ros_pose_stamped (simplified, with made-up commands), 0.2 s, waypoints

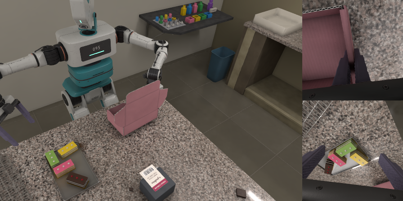R 408 -543 181, 28 25 -93, -67 74 0, 128. L 532 118 44, 0 -1 -100, 0 100 -1, 9. Base. Camera 1288 -587 1044, -54 51 -67, 64 77 6
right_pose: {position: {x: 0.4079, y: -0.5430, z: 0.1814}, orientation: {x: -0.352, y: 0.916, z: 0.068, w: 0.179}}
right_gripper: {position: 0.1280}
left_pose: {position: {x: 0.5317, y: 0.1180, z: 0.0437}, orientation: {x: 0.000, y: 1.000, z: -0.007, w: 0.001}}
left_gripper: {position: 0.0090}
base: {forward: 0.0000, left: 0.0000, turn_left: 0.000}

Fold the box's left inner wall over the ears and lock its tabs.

right_pose: {position: {x: 0.4117, y: -0.5407, z: 0.1804}, orientation: {x: -0.353, y: 0.917, z: 0.069, w: 0.175}}
left_pose: {position: {x: 0.5349, y: 0.1197, z: 0.0416}, orientation: {x: -0.001, y: 1.000, z: -0.010, w: -0.003}}
left_gripper: {position: 0.0000}
base: {forward: 0.0385, left: 0.0008, turn_left: 0.053}
